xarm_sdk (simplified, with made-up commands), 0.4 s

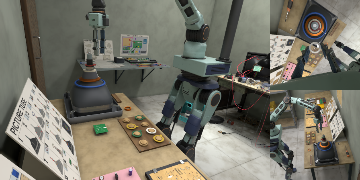R 599 -115 352, -1 0 -100, -75 -66 1, 47. Base. Camera 857 801 480, -44 -83 -34, -89 45 6
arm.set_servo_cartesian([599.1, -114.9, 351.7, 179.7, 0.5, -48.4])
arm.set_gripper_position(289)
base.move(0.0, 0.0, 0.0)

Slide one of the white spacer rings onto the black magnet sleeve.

arm.set_servo_cartesian([634.0, -182.1, 370.5, 179.8, 0.2, -48.4])
arm.set_gripper_position(234)
base.move(0.1, 0.0, 0.0)
